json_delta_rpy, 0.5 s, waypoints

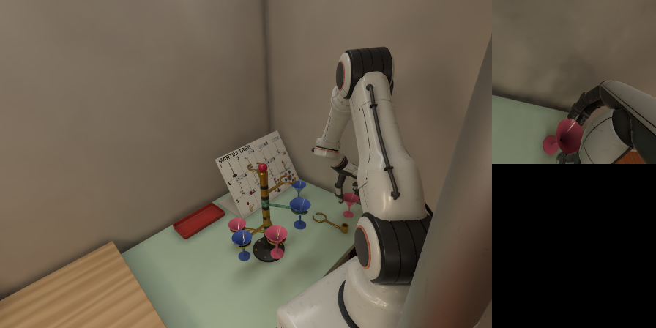R 478 -421 99, -6 2 -100, -24 -97 0, 64, tips 22 22 177, 34 107 178, 9 107 178, -14 57 90, -30 56 81. Base. Camera -106 367 790, 78 -41 -48, -51 -86 -9

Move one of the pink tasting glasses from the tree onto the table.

{"arm": {"position": {"x": 1.0, "y": 1.7, "z": 2.0}, "rotation": {"roll": -0.3, "pitch": 0.2, "yaw": 0.8}, "grip": 0.44, "thumb": {"thumb_x": 0.1, "thumb_y": 3.2, "thumb_z": -0.2}, "index": {"index_x": -0.2, "index_y": -0.9, "index_z": 0.7}, "middle": {"middle_x": 0.0, "middle_y": -1.5, "middle_z": -0.2}, "ring": {"ring_x": -0.1, "ring_y": 0.2, "ring_z": 0.6}, "little": {"little_x": 0.5, "little_y": 0.0, "little_z": -0.2}}, "base": {"forward": 0.4, "left": 0.1, "turn_left": 0.0}}
